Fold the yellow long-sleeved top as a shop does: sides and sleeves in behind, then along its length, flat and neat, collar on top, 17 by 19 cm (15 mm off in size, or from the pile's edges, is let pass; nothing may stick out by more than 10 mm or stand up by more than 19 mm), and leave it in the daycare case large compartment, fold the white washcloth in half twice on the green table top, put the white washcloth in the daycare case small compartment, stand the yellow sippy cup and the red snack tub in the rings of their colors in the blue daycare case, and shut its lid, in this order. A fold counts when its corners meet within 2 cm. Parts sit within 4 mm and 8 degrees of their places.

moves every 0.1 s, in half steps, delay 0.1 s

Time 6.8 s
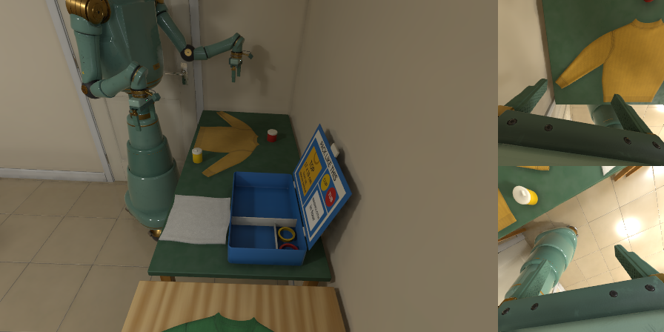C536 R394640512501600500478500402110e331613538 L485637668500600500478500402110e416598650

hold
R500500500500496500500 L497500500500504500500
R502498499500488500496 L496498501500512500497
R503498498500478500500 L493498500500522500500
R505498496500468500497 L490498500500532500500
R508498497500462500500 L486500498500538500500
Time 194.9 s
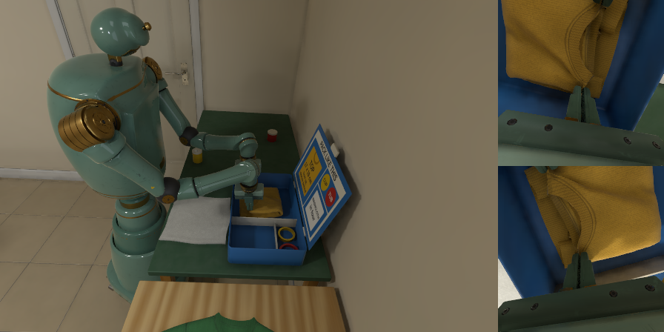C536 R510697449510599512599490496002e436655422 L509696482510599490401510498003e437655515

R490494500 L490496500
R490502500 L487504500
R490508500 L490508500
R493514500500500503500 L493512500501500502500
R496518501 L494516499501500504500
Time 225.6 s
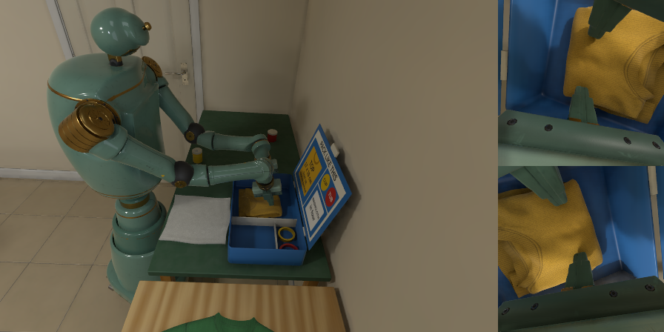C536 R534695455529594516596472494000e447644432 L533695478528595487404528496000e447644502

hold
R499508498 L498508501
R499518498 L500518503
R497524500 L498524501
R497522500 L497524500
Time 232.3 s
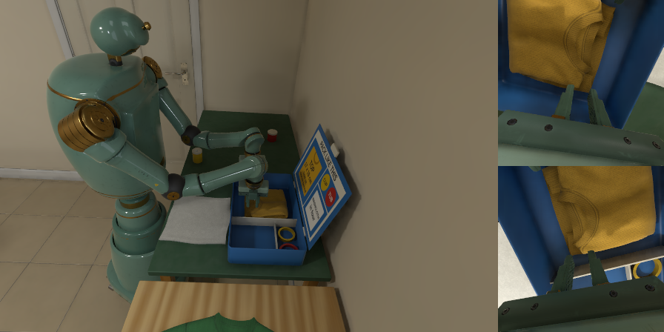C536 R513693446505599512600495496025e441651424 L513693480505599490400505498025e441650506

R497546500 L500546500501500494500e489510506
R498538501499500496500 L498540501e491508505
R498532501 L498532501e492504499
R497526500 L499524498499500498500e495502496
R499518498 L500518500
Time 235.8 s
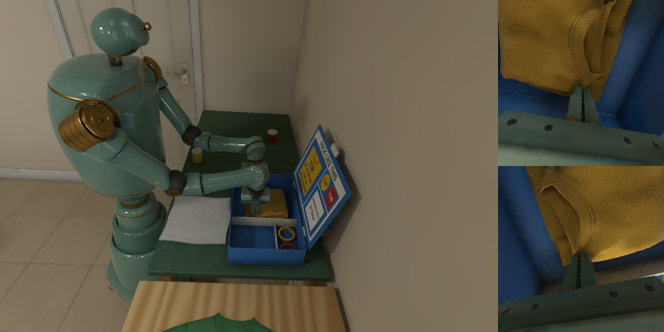C536 R516699446506599512600494497003e441651426 L516699481507599490400506498002e442649507

R490482503 L487484503500500497500
R487492503 L487490503
R488502501 L488502501
R490510503 L490510500
R491516502 L492516499500500503500
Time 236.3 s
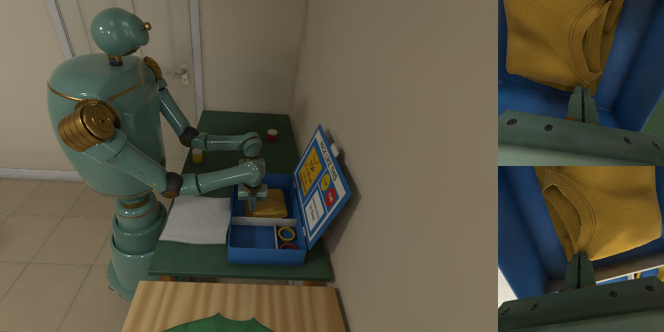C536 R513697447508599512600492497002e438653426 L513697481508599490400508498002e439652507

R493520500500500503500 L493520500501500504500
R496520501501500504500 L496518501501500504500
R500516500501500504500 L498516501500500503500
R500512500 L500512500500500503500e506498505
R498506501 L500508500
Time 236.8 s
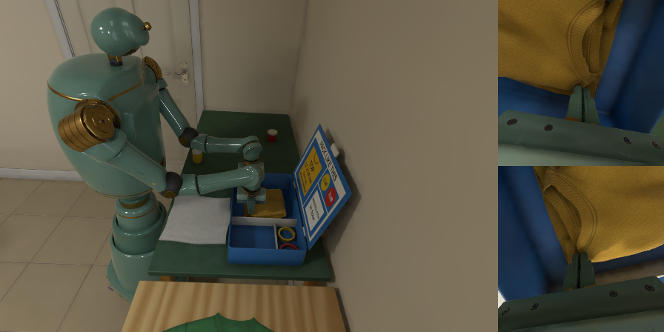C536 R512702447505599512600496497002e438652427 L512702481505599491400505498002e440651507

R497504500
hold
hold
R500500500
R500500500498500501510 L497500500500500500510
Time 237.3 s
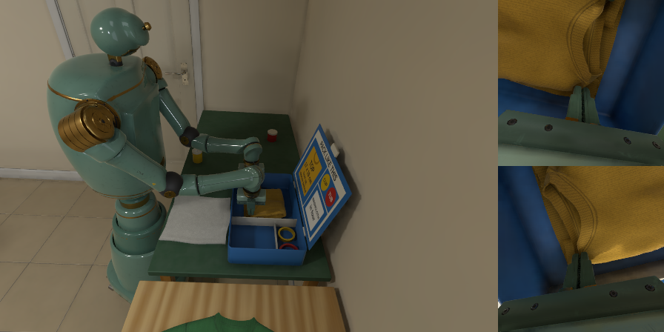C536 R512702447505599512600495497002e438652427 L512702481505599491400504498002e440651508

R497500500500500503507 L496504501501500502507
R493502500501500504507 L493506500500500503508
R488502501501500504500 L490504500501500504500
R486502501499500506500e497504492 L487504500499500506500
R486504501e498504491 L487502500499500506500
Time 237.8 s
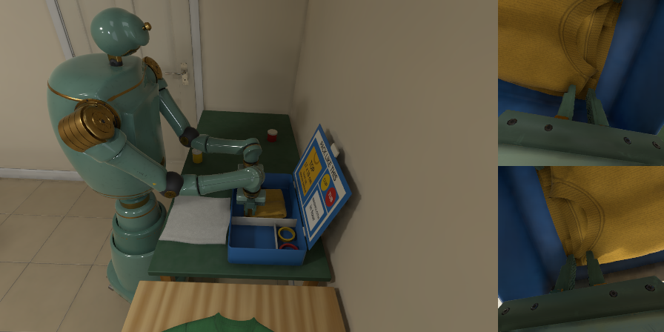C536 R510703447501599512600499497019e438653427 L510703481502600491400502498019e440651508

R489504499501500504500 L487502500
R489502499501500504500 L487502500501500504500
R487500500499500506500 L487502500
R487500503 L487500500500500503500
R488498501 L486500501
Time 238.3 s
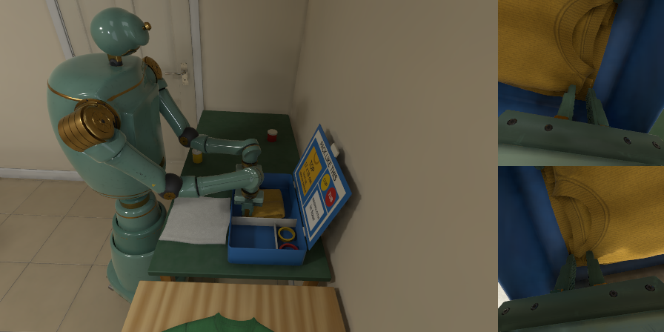C536 R507704447498599511600503497019e437653426 L507704481499600491400498498019e438652508

R487498500 L487498500
R489496499 L490496500
R493488500 L493488500
R496478501 L496478501
R498462501500500497500 L497462500
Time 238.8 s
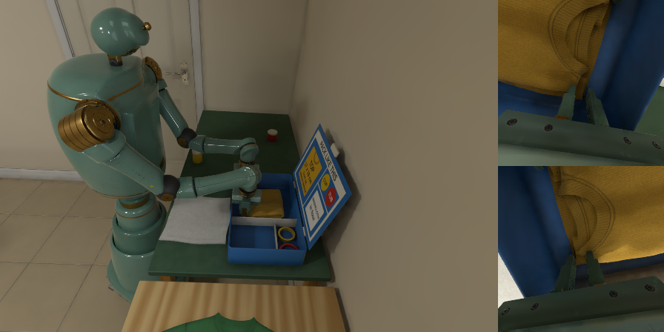C536 R505700447498599512600502497019e436654425 L505701481499600491400498498019e437654509

R499452498500500497503 L497450500500500497503
R497440500500500497500 L496440501e508500524
R494432499499500496503 L493434500499500496503e514498532
R488432501499500496500 L490432500499500496500
R484436499500500497500e513500457 L484436499499500496500
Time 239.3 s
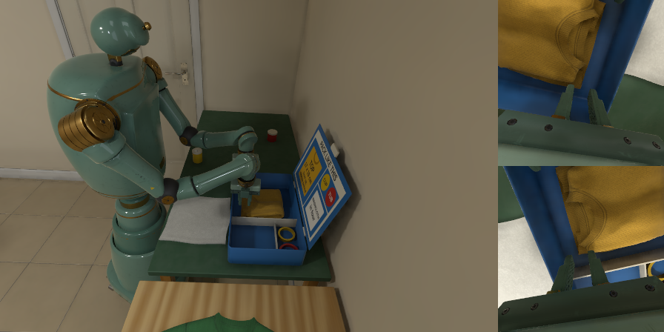C536 R504686447502599511600498496025e437655420 L503686481502600490400502497025e439654515

R483448501502500496500e513500457 L482448499500500497500
R484464499500500497500 L483464501500502497500
R490480500 L490480500
R494492499500500500503 L496494501500500500503
hold
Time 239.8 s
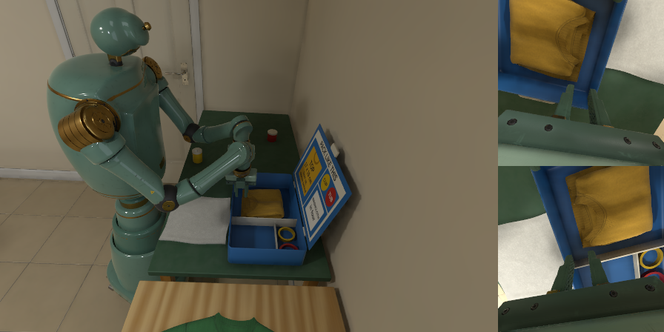C536 R501678447505599512600496496028e439655412 L500678481505599491400505498026e441653520

hold
R500500500
hold
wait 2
R510504500500500500495 L511502501507500500500
R521510501501500502488 L526508501514500502505
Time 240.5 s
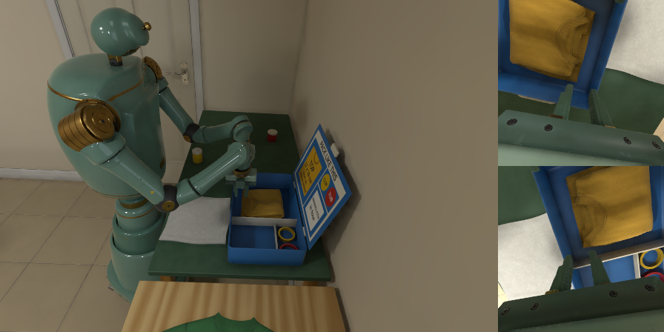C536 R501678447505599512600496496023e439655413 L501678481505600492400505498028e441653520

R534520502502500503500 L538520501524500505500
R542530503504500502492 L545528506531500504503
R545538503504500499500 L543532510534498504500
R545544503504500499494 L538536514532498503500
R537548502504500499500 L525544516527500499500
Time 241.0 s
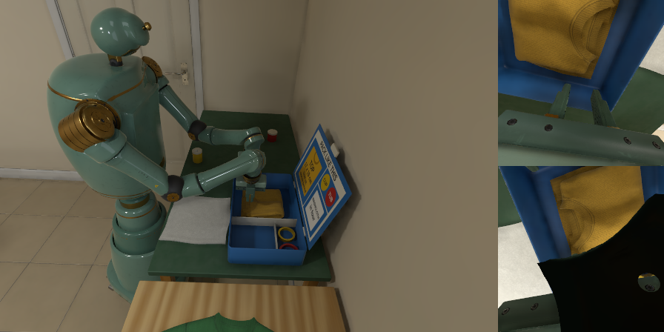C536 R512686448502599515600498497000e442650424 L512686483500598518400500497036e450643510

R525550503503502498500 L515548516520502500500
R512548503 L506550518512500499500
R506544501500500497500 L504546515503500498503
R502534499 L500540513500500497500
R502524499e498502497 L499528508
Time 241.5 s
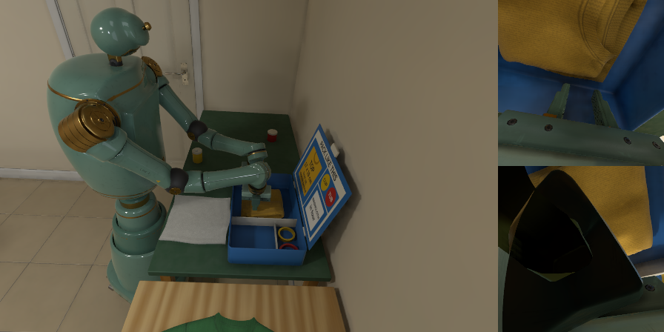C536 R516698448502599517600498496000e443649428 L514698487500596527400500498039e449642505

R500512500 L498514504
hold
L500500500
hold
hold
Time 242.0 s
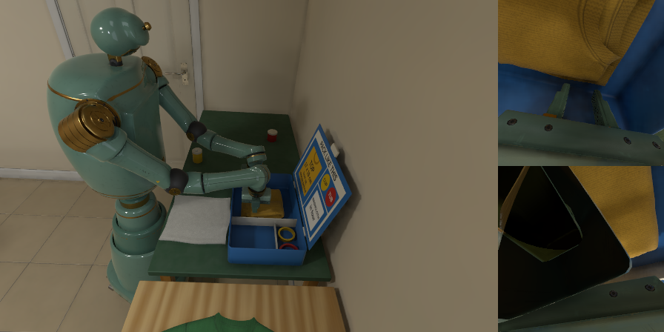C536 R516700448503599517600498496000e443649427 L514700488500596527400501498039e449643505

hold
R499506498 L499510506
R499514498 L500522510e502500506
R500516500 L500526510e502500506
R498512501 L499520508
R500510500 L498518504
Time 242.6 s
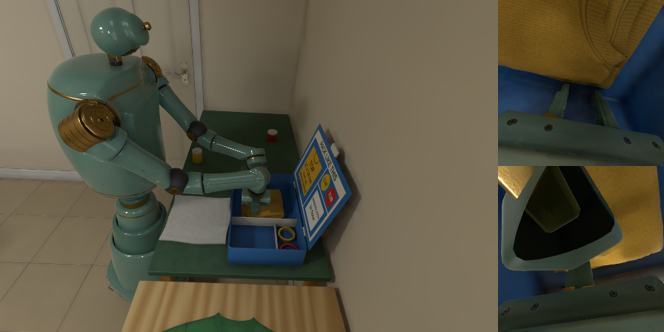C536 R516703448503599517600498497000e443649428 L514705489500596527400501498039e449643506

R499506498 L500514503
R500504500
L498502501500500500497
L499502498500500500496
L499502496
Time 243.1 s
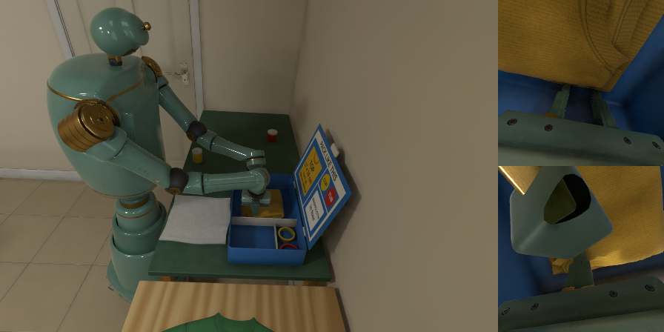C536 R516704448503599517600498496000e443649428 L514706490500596527400501498035e449643506

L500502490500500500503
L499504488
L500504490
L500504490
hold
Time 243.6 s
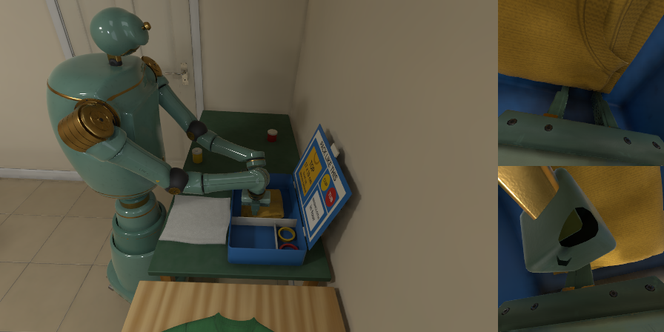C536 R516704448503599517600497496000e443649428 L514706488500596527400501498038e449641504

hold
hold
hold
R497492500 L498492501
R497480500 L498478504
R499462498 L500458503
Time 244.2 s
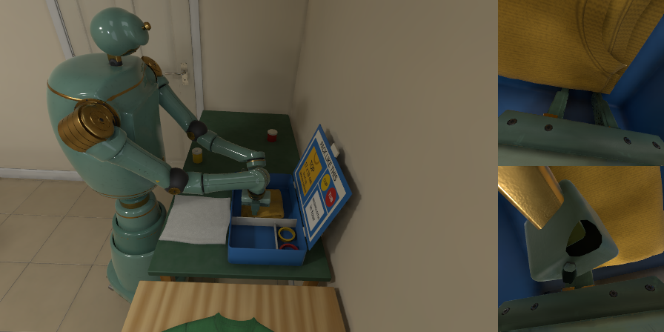C536 R516703448503599517600498496000e442649428 L514705488500596527400500498038e449642505

R498448497500500500510 L498446497
R495444494500500500508 L495442491494500499500
R490446493498500501505 L493442485490500500500e504504522
R483450491497500500500 L489444486486500501500
R479450489497500500506e497510467 L486444488483500501497
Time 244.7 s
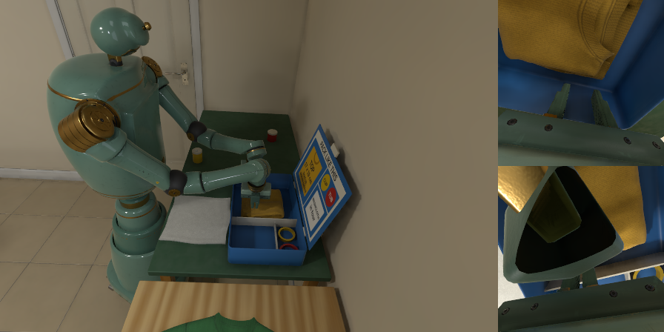C536 R514690447503599516600497496012e442650425 L513691486501598522400501498038e449644509

R473450488497500500500e497512460 L476446488479500499500
R469450486497500500506e497512454 L470446488475500497500
R462458486497500500500 L463454491475500497500
R459464486496500498505 L460462493478502497496
R456472486 L455470494480502497500
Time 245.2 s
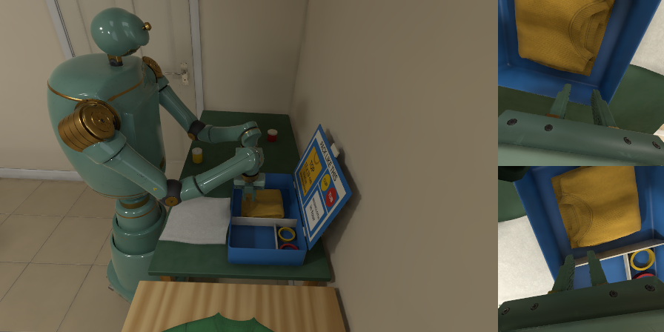C536 R506678443506599513600495496028e440654413 L506678483504600502400504498031e446650519

R457478487497498500500 L456478496483500498500
R464486490e495502448 L463486498489500499500
R475492494e496500462 L474492499492500499500
R486496495e500500480 L487496500
R494498499501500502503e500500493 L494500499
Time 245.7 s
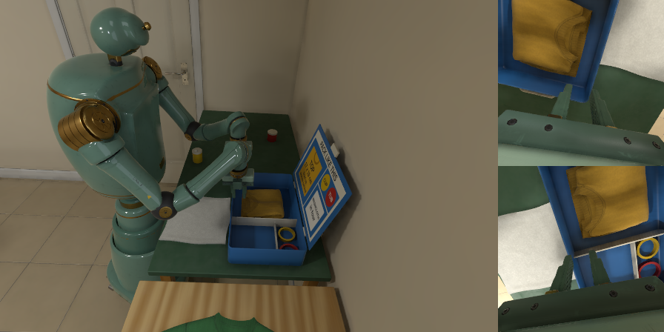C536 R498674441507599512600494497028e439655403 L497674482507599491400507498031e441654524

R498500501500500500500
hold
hold
hold
B498498500
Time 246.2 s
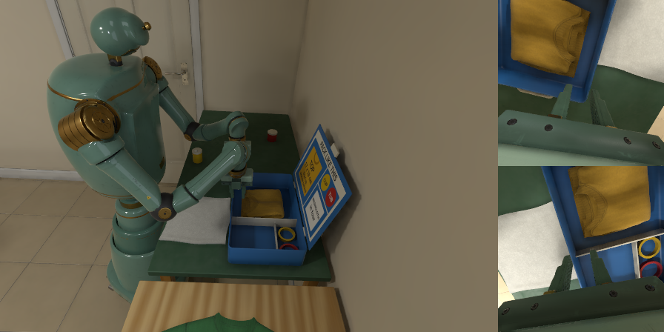C536 R498674441507599512600494497031e439655403 L497674482507599491400507498031e441654524

B491494500
B481488499
B472481499
B465476499
B460473499
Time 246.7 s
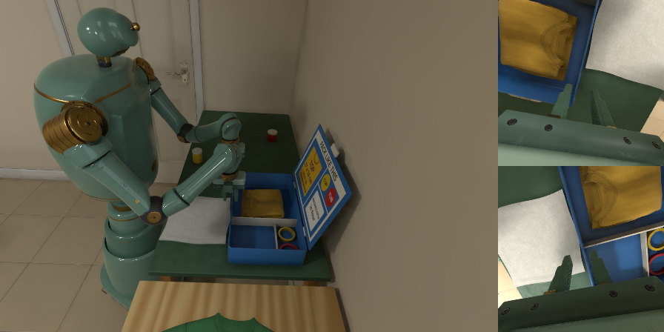C536 R487674433507599512600494496031e428655395 L486674475507599490400507498031e430654517

B458471498
B459472498
B462474499
B469479499
B477484499
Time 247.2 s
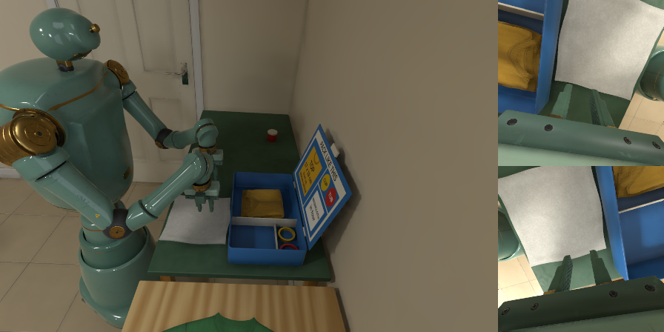C536 R466674419507599512600494496031e408655382 L466674460507599491400507499031e411654503

B487491499
hold
hold
hold
hold
